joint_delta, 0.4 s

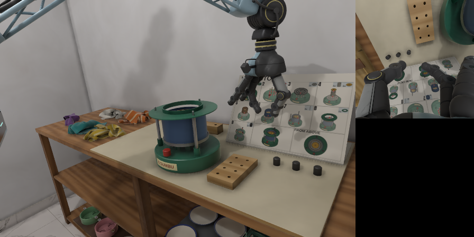R joints 7 55 -12 65 12 62 -110, 887 -199 209, -1 1 -100, 0 100 1, 38, tips 0 -34 176, 30 121 161, 0 27 178, -30 125 157. Torso joints 598. Camera 294 -673 419, 47 83 -28, 85 -52 -12

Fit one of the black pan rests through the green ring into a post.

R520570505449504475519493t500503499i500504497m500498499r500500500
